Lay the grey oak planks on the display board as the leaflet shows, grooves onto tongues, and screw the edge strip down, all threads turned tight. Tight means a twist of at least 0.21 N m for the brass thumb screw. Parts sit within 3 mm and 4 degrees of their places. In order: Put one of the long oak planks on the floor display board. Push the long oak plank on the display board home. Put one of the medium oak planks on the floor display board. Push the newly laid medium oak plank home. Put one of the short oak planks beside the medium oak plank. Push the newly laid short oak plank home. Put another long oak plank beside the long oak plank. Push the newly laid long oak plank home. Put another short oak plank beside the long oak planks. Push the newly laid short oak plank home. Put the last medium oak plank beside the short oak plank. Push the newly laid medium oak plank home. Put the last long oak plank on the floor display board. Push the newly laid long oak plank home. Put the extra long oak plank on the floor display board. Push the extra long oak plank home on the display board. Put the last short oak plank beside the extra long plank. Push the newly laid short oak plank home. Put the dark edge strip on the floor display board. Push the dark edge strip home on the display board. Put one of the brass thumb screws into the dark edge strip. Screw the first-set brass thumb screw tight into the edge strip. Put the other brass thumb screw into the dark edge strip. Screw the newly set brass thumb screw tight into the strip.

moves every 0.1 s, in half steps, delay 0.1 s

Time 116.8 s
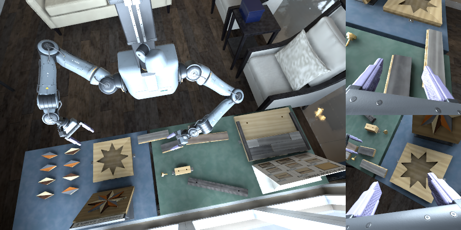C566 R360751327551582473431520431094e324680424 L478813333425562476470500595078e586764400

hold
hold
hold
L503526501
L505552502
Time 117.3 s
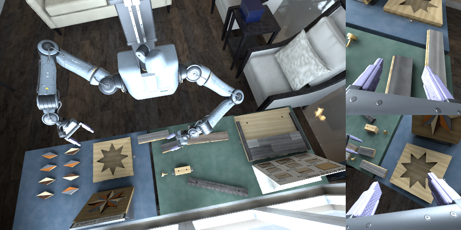C566 R360751327551582473431521431094e324680424 L479816333425562477470500596078e586764400

L504564503
L503564501
L501550502
L501532502
L502516499
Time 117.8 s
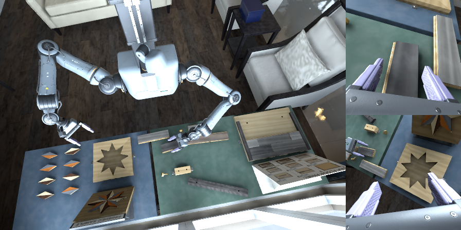C566 R360751327551582473431521431094e324680424 L479830334425562477470500596078e583769402

hold
hold
L500500500500500500460
L500500500500500500460
L500500500500500500460
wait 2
L500500500500500500460
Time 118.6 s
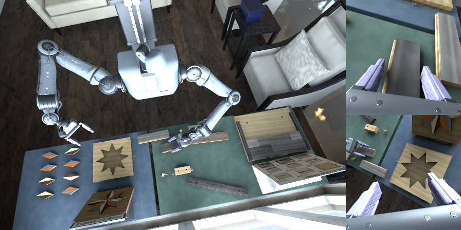C566 R360751327551582473431521431094e324680424 L479831334425562477470500596062e583769402

L500500500500500500490
L500500500500500500490
L500500500500500500490
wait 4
L500474500
L504446500500498500500
L522430501500490500500
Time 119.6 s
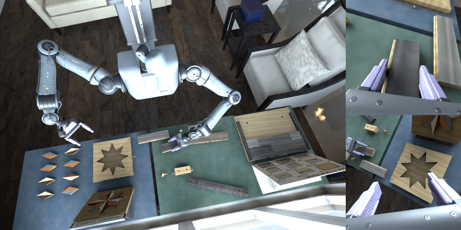C566 R360751327551582473431521431094e324680424 L480825334425562476470500595062e584767402

L544428504500482500500
L567452506500474500500
L582480505501468502500
L588496507499464503500
L588500509498462501500
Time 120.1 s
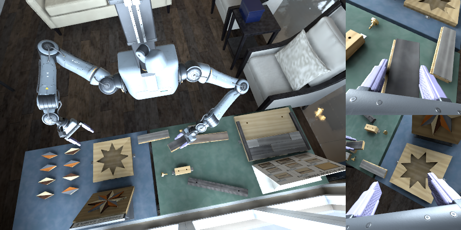C566 R360751327551582473431521431094e324680424 L498814335434561457446500584062e595751417

L590500508500464500500
L592500508500464500500
L592500508500464500500
L591500510500462500500
L591500510500462500500
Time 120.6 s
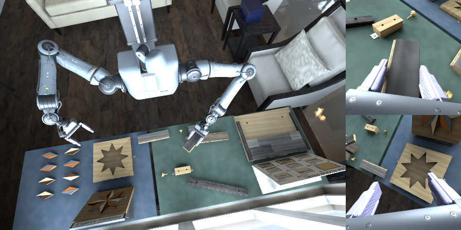C566 R360751327551582473431521431094e324680424 L524814338453562437420500560062e600729428

L593500509500464500500
L593500509500464500500
L593500509499464498500
L594500511499464498500
L594500511500462500500
